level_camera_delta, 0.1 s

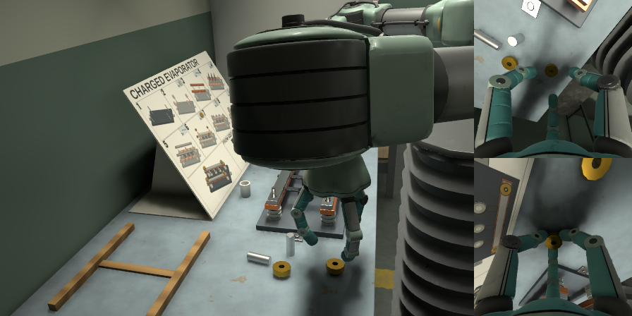R 74 424 994, 0 100 0, 94 0 -33, 23, tips 0 -18 146, 17 10 146, -17 10 146. L 125 379 543, 2 100 -2, 76 -1 65, 57, tips 0 37 147, 32 -18 147, -31 -18 146. Base. Camera 1289, -3 39 92, 100 8 0

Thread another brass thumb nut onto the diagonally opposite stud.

R499481500500500500485t500512495i486491493m514492493 L500500500500500500501t500500500i500500500m501500500 B500500500
